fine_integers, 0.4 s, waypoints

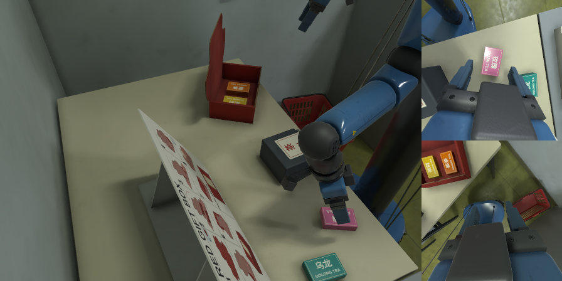R 289 -200 1008, 34 0 -94, 0 -100 0, 61. L 173 433 880, -42 -6 -91, -14 99 0, 81. Base. Camera 378 922 1537, 14 -68 -72, -98 -21 0
28885,-20043,100751,-30904,24,-5426,6054,17254,43304,87957,1864,-26970,485,8110,0,0,0

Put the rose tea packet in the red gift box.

28907,-20042,100771,-30904,24,-5426,6054,16069,43584,83101,1882,-26955,351,7810,12,-10,-1
